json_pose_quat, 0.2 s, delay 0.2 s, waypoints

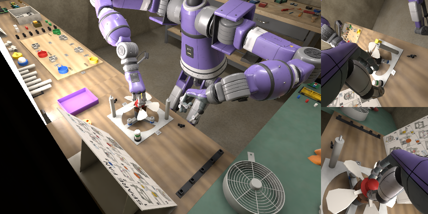R 423 42 113, -1 0 -100, 40 91 0, 21, tips 14 29 124, 25 64 126, 5 64 125, -11 43 56. L 391 283 192, 39 -13 -91, 32 95 0, 39, tips 15 -20 124, 24 -74 125, 6 -74 125, -10 -40 66. Base. Camera 841 566 727, -52 -49 -70, -72 70 4
{"right": {"position": [0.423, 0.042, 0.113], "rotation": [0.003, -0.206, -0.979, 0.000], "gripper": 0.021, "thumb": [0.014, 0.029, 0.124], "index": [0.025, 0.064, 0.126], "middle": [0.005, 0.064, 0.125], "ring": [-0.011, 0.043, 0.056]}, "left": {"position": [0.391, 0.283, 0.192], "rotation": [0.206, 0.157, 0.965, -0.034], "gripper": 0.039, "thumb": [0.015, -0.020, 0.124], "index": [0.024, -0.074, 0.125], "middle": [0.006, -0.074, 0.125], "ring": [-0.010, -0.040, 0.066]}, "base": [0.000, 0.000, 0.000]}

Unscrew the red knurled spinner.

{"right": {"position": [0.423, 0.042, 0.114], "rotation": [0.000, -0.029, -1.000, -0.001], "gripper": 0.006, "thumb": [0.016, 0.044, 0.119], "index": [0.022, 0.054, 0.122], "middle": [0.007, 0.056, 0.122], "ring": [-0.011, 0.043, 0.055]}, "left": {"rotation": [0.207, 0.156, 0.965, -0.034], "index": [0.024, -0.073, 0.125]}, "base": [0.000, 0.000, -0.001]}
